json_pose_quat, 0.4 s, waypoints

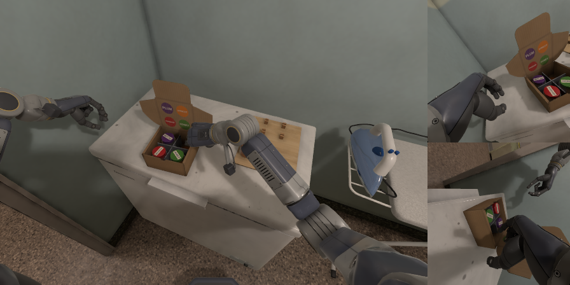R 565 47 125, 58 1 -82, 0 100 1, 43, tips 15 7 125, 15 87 126, 6 44 74, -10 41 66, -22 39 59. L 583 376 207, 14 -26 -96, -94 27 -21, 17, tips 15 -31 124, 24 -63 126, 6 -63 125, -10 -40 66, -22 -39 59. Base. Head 0 49. Camera 111 2 659, 65 0 -76, 0 -100 0
{"right": {"position": [0.565, 0.047, 0.125], "rotation": [0.304, -0.001, 0.953, 0.006], "gripper": 0.043, "thumb": [0.015, 0.007, 0.125], "index": [0.015, 0.087, 0.126], "middle": [0.006, 0.044, 0.074], "ring": [-0.010, 0.041, 0.066], "little": [-0.022, 0.039, 0.059]}, "left": {"position": [0.583, 0.376, 0.207], "rotation": [0.020, 0.585, -0.798, 0.145], "gripper": 0.017, "thumb": [0.015, -0.031, 0.124], "index": [0.024, -0.063, 0.126], "middle": [0.006, -0.063, 0.125], "ring": [-0.010, -0.040, 0.066], "little": [-0.022, -0.039, 0.059]}, "base": [0.000, 0.000, 0.000], "head": [0.001, 0.863]}

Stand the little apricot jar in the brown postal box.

{"right": {"position": [0.556, -0.040, 0.127], "rotation": [0.298, 0.127, 0.945, -0.039], "gripper": 0.044, "thumb": [0.015, 0.006, 0.125], "index": [0.015, 0.086, 0.126], "little": [-0.021, 0.039, 0.059]}, "left": {"rotation": [0.019, 0.585, -0.798, 0.144], "gripper": 0.018, "thumb": [0.015, -0.030, 0.124], "index": [0.023, -0.063, 0.126], "middle": [0.007, -0.063, 0.126], "ring": [-0.010, -0.040, 0.065], "little": [-0.021, -0.039, 0.059]}, "head": [0.002, 0.861]}
